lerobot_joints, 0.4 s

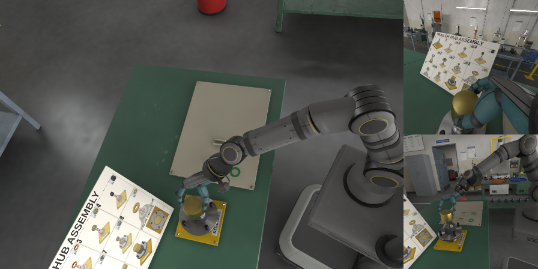R joints -9 19 24 103 44 20 -14, 465 347 161, -19 56 -81, 95 33 0, 52, tips 12 7 105, 20 72 105, 5 72 105. Torso joints 528. Base. Camera 201 484 1059, 35 -33 -88, -84 -52 -14
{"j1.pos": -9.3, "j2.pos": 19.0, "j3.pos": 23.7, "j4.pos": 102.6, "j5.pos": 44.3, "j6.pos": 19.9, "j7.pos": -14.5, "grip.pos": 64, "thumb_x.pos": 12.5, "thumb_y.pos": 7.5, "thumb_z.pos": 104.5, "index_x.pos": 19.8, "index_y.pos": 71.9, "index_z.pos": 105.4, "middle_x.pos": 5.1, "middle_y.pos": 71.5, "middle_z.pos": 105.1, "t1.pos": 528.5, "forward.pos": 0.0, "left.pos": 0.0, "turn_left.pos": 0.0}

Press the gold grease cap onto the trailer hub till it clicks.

{"j1.pos": -8.3, "j2.pos": 19.4, "j3.pos": 25.0, "j4.pos": 103.7, "j5.pos": 45.6, "j6.pos": 18.2, "j7.pos": -16.9, "grip.pos": 46, "thumb_x.pos": 13.0, "thumb_y.pos": 24.5, "thumb_z.pos": 102.6, "index_x.pos": 19.8, "index_y.pos": 65.9, "index_z.pos": 105.4, "middle_x.pos": 5.2, "middle_y.pos": 60.2, "middle_z.pos": 103.1, "t1.pos": 528.5, "forward.pos": 0.1, "left.pos": 0.2, "turn_left.pos": 0.0}
